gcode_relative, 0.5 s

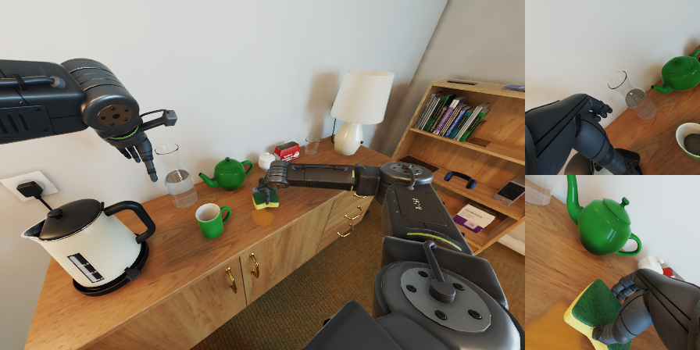R 542 -334 790, 0 0 -100, 97 -26 0, 44, tips 14 8 105, 17 65 106, 3 63 105, -11 60 103, -23 59 92. L 558 -18 1044, 0 0 -100, -100 0 0, 81, tips 13 10 103, 18 -89 104, 3 -90 105, -11 -90 102, -24 -88 86. Camera 126 -49 1282, 66 -44 -61, -55 -84 0

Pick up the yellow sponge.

T1 G91 G1 X-4.9 Y11.3 Z-24.0 A0.3 B0.5 C0.0 S24.8
T1 M100 (thumb) 0.2 1.2 1.0
T1 M100 (index) 0.0 -2.0 -0.1
T1 M100 (middle) -0.1 -1.7 0.3
